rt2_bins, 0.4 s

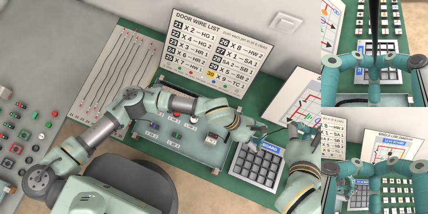R 456 -385 540, 82 -14 -55, -28 -94 -18, 3, tips 0 -7 132, 8 3 132, -10 6 132. L 454 -360 267, 1 -82 -57, -86 -30 41, 0, tips 0 6 134, 6 -4 134, -5 -3 135. Base. Camera 191 -98 1196, 24 11 -96, 41 -91 0

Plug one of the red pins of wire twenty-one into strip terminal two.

0 131 110 117 145 146 124 255 128 128 128 128 128 128 128 128 128 128 152 152 129 148 142 255 128 128 128 128 128 128 128 128 128 128 128 128
